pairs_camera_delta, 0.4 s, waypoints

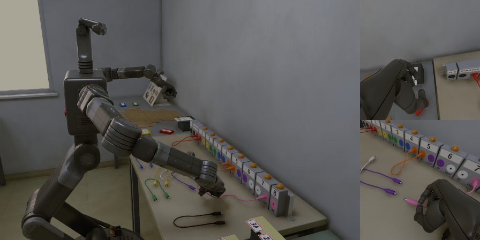R 99 293 1115, -31 74 59, 77 -17 61, 0, tips 18 38 106, 19 55 108, 7 45 64, -10 42 57, -22 42 52. L -61 -132 1814, 19 98 5, -78 18 -60, 13, tips 17 -27 107, 18 -67 108, 6 -43 74, -10 -41 66, -22 -39 59. Base. Camera 652, 1 -95 -30

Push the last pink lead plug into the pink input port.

R: position x=+47 y=-3 z=-37 rotation rx=-1.4 ry=+29.8 rz=+9.8 thumb thumb_x=+0 thumb_y=+4 thumb_z=-2 index index_x=+1 index_y=-3 index_z=-1 middle middle_x=+0 middle_y=+0 middle_z=+1 ring ring_x=+0 ring_y=+0 ring_z=+0 little little_x=+1 little_y=+0 little_z=-1 | L: position x=+0 y=+0 z=+0 grip=+1 thumb thumb_x=+0 thumb_y=+0 thumb_z=+0 index index_x=+0 index_y=+0 index_z=+0 middle middle_x=+0 middle_y=+0 middle_z=+0 ring ring_x=+0 ring_y=+0 ring_z=+0 little little_x=+0 little_y=+0 little_z=-1 | base forward=+0 left=+0 turn_left=+0.0
